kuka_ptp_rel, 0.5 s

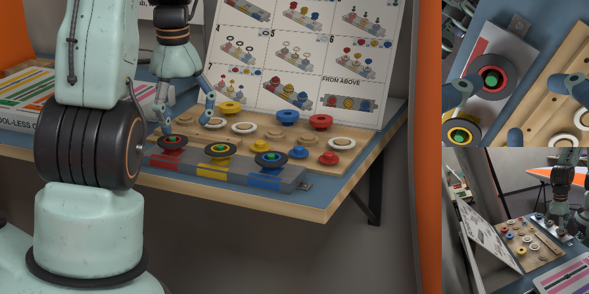R joints -34 7 121 -8 43 23, 307 210 927, 0 0 -100, 96 27 0, 70, tips 0 -43 146, 37 22 146, -38 21 146. Torso joints 212. Camera -546 -739 1431, 65 64 -41, 69 -72 -4

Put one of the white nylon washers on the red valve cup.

PTP_REL {A1 3.58, A2 12.50, A3 -19.95, A4 1.72, A5 7.13, A6 -4.89}
GRIP(71.5)
